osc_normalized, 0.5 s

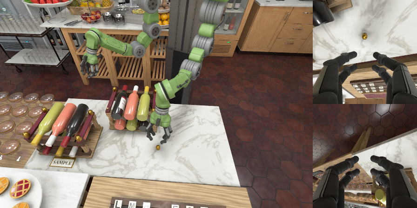R 495 -425 179, 35 -19 -92, 6 98 -18, 27, tips 18 -21 147, 18 21 147, -18 21 147, -18 -21 146. L 667 202 142, 29 5 -96, -17 98 -1, 37, tips 18 27 147, 18 -27 146, -18 -27 147, -18 27 147. Base. Camera 1026 397 809, -60 -34 -73, -50 87 0

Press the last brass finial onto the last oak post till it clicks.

[0.000, 0.000, 0.000, 0.000, 0.000, 0.000, 0.58, 0.000, 0.000, 0.000, 0.000, 0.000, 0.000, 0.000, 0.000, 0.000, 0.000, 0.000, 0.000, 0.002, 0.002, -0.433, 0.006, -0.001, -0.048, 0.40, 0.000, 0.000, 0.000, 0.000, 0.000, 0.000, 0.000, 0.000, 0.000, 0.000, 0.000, 0.000, 0.000, 0.000, 0.000]
